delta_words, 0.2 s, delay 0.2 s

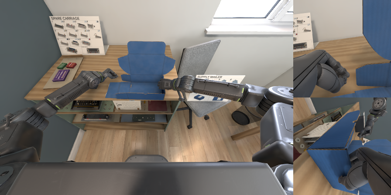R 112 491 432, 7 79 61, -99 0 12, 3, tips 5 33 102, 18 48 103, 4 50 105, -11 51 101, -23 53 91. L -217 483 527, 55 78 29, 20 21 -96, 0, tips 12 -37 99, 19 -41 105, 4 -39 104, -11 -42 102, -23 -44 92. Base. Head 0 54. Camera 1340, 0 82 58, 100 0 0

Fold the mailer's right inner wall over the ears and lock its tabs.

R right 12 near 16 ccw 4 close 3t506532480i498481490m500491495r500497499l500499500 L right 0t496501500i500501500m500498501r500500500l500500500 B500500500 E500499
